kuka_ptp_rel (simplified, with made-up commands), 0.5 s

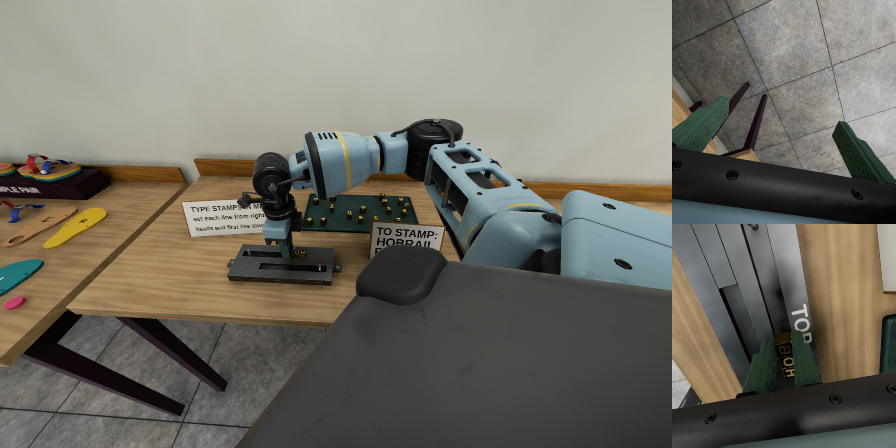R joints 118 56 -98 106 -91 83 16, 493 -294 44, 0 0 -100, 56 -83 0, 17. L joints 148 55 -88 107 -63 111 -123, 419 285 313, 0 0 -100, 0 100 0, 110. Torso joints 411. Base. Head -52 41. Camera 163 -67 465, 46 -59 -66, -79 -61 0

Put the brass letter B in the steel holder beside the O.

R: PTP_REL {A1 -0.79, A2 0.54, A3 -0.32, A4 0.51, A5 -0.76, A6 -0.80, A7 0.05}
R: GRIP(0.1)
L: PTP_REL {A1 -0.01, A2 -0.06, A3 -0.01, A4 -0.06, A5 -0.01, A6 0.00, A7 0.00}
